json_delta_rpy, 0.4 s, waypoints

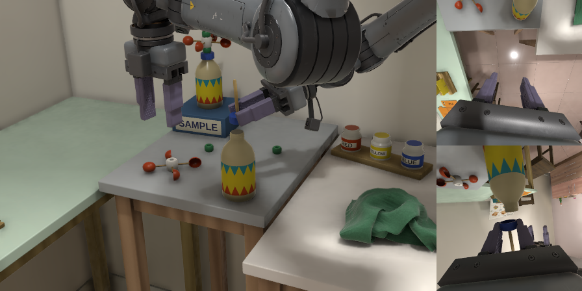R 308 -90 171, 68 67 -30, -71 71 -2, 33. L 359 107 233, 0 0 -100, -98 21 0, 50. Base. Camera -145 859 571, 43 -81 -40, -89 -45 -4

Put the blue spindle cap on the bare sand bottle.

{"right": {"position": {"x": -3.0, "y": 11.5, "z": -5.3}, "rotation": {"roll": 3.1, "pitch": -1.7, "yaw": -0.1}, "grip": 0.00}, "left": {"position": {"x": -3.2, "y": -0.2, "z": -1.0}, "rotation": {"roll": 0.0, "pitch": 0.0, "yaw": 2.0}}, "base": {"forward": -0.3, "left": -0.2, "turn_left": 0.0}}
